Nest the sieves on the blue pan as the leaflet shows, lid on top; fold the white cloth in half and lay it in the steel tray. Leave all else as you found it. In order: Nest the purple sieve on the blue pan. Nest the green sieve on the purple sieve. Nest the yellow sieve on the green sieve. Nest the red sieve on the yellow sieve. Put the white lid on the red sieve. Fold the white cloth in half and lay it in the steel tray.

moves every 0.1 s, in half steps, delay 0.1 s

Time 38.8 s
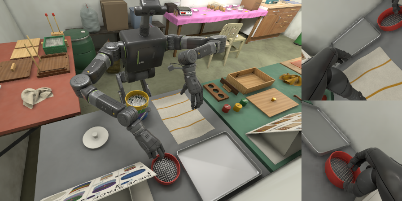C546 R515665323524595479571468437034t515522624i524571625m506571625r490540566l478539559e421625391 L558640387500600500458500591096t515512623i521394624m504394625r487393622l472396602e606595464

hold
hold
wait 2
R498498504
hold
hold
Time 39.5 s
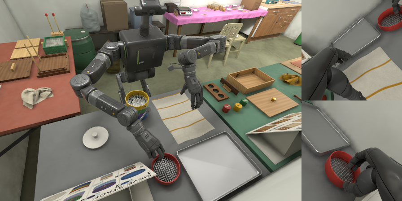C546 R515666323524595479571468437034t515522624i524571625m506571625r490540566l478539559e421626391 L558640387500600500458500591096t515512623i521394624m504394625r487393622l472396602e606595464

hold
R502510501t500505500i500495500m500495500
R502526501500502500500
R501540503t500505500i500495500m500495500
R499546502t500504500i500495500m500495500
R499546502t500504500i500495500m500495500
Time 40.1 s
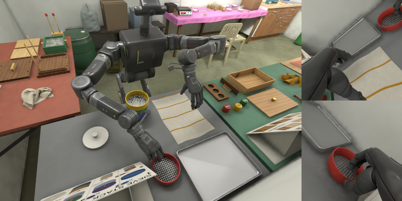C546 R515672323524595479570468436024t515528624i524566625m506566625r490540566l478539559e421628391 L558640387500600500458500591096t515512623i521394624m504394625r487393622l472396602e606595464

R501536503t500504500i500495500m500495500
R501522503t500504500i500494500m500495500
R501512503t500504500i500495500m500495500
Rt500504500i500494500m500495500
Rt500504500i500494500m500495500
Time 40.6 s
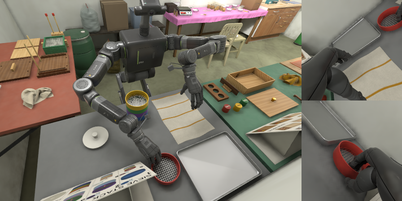C546 R515680323524595479570468436009t515533624i524558626m506558625r490540566l478539559e422632392 L558640387500600500458500591096t515512623i521394624m504394625r487393622l472396602e606595464

R499498502t500505500i500494500m500494500
Rt500505500i500495500m500494500
Rt500503500i500499499
Rt500506498i499495498m499498498
Rt501512495i498492496m499497497r500500497l501500498
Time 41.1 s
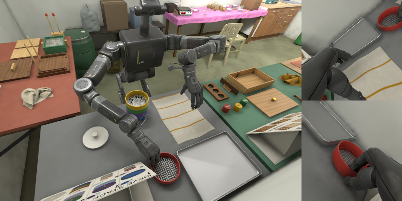C546 R515679322524595479570468436002t515535625i524553627m507553626r490540566l478539559e422632392 L558640387500600500458500591096t515512623i521394624m504394625r487393622l472396602e606595464

R501490503t502518493i498493497m499495497
R501470503i499497498r500500497l501501497
R497440507500498500500t504517494r500500497e492468499
R489414521500494500500l500500498
R477404543500490500500m500495497r500500497l500500498
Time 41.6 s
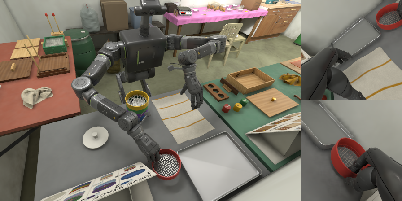C546 R514672323523595479571469437000t514536625i523549625m506553625r490540562l479540556e421629392 L558640387500600500458500591096t515512623i521394624m504394625r487393622l472396602e606595464

R468414565500484500500
R458426578500480500500r500500497l500501498
R452438586500478500500
R450442592500476500500r500501498l500501498
R449448594502474501500e433480541
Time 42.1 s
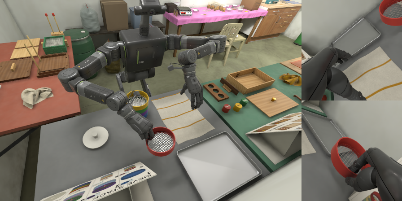C546 R505653341526595483580469449000t514536625i523549625m506553625r491540558l479541553e406621397 L558640387500600500458500591096t515512623i521394624m504394625r487393622l472396602e606595464

R449452594502474501500
R448454597502474501500r499501499l500501499
R447458599502474501500
R447462599502474501500
R447468599500474500500r500501499
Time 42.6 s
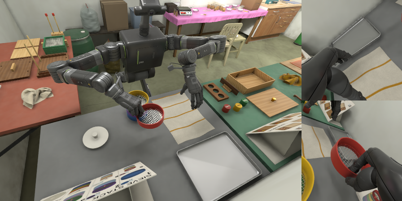C546 R491642365529595489589469467000t514536625i523549625m506553625r490541557l478542551e389618410 L558640387500600500458500591096t515512623i521394624m504394625r487393622l472396602e606595464

R446476601500472500500
R446484601502472501500
R446490601503474499500
R450498592503476499500
R460502574502480501500
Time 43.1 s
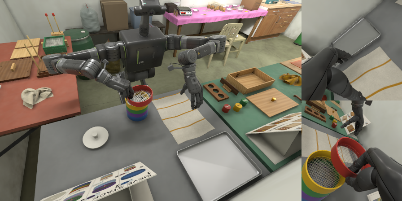C546 R477637390531595496594469488000t514536624i523549625m506553625r490542556l478542551e375617427 L558640387500600500458500591096t515512623i521394624m504394625r487393622l472396602e606595464

R475504548502486501500
R491500522
hold
hold
hold
